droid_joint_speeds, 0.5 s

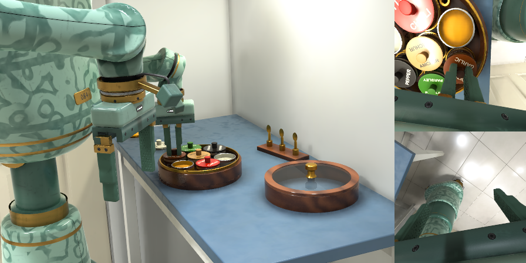R joints 80 59 -97 114 -130 92 -151, 385 -279 223, 0 0 -100, 0 -100 0, 110. L joints -26 14 1 126 55 -122 -19, 204 285 64, 1 0 -100, -93 -38 -1, 13. Torso joints 518. Base. Camera 800 -1038 550, -36 89 -29, 93 36 -5

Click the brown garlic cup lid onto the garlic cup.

[0.00, 0.01, 0.00, 0.01, 0.00, -0.01, 0.00, 0.00, 0.00, -0.02, 0.03, 0.11, 0.10, -0.18, 0.09, 1.00, 0.001, 0.000, 0.000, 0.000]
